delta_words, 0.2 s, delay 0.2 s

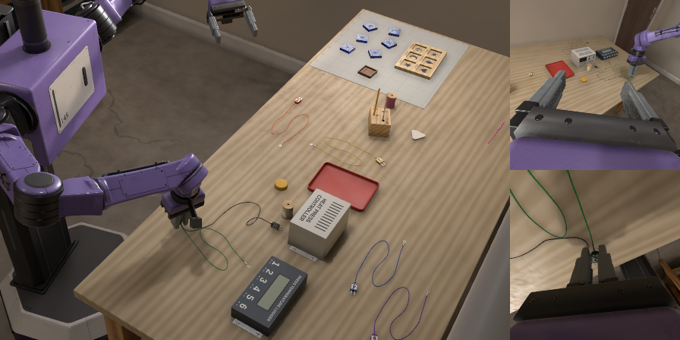R -143 1231 1099, -14 97 18, -83 -2 -55, 15. L -15 964 1554, 31 29 -90, -95 3 -31, 94. Base. Camera 1275, 3 69 72, 100 -4 0

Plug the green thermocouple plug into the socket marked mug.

R right 17 up 48 away 1 tipnear 4 cw 16 tipleft 9 close 15 L right 0 B500500500
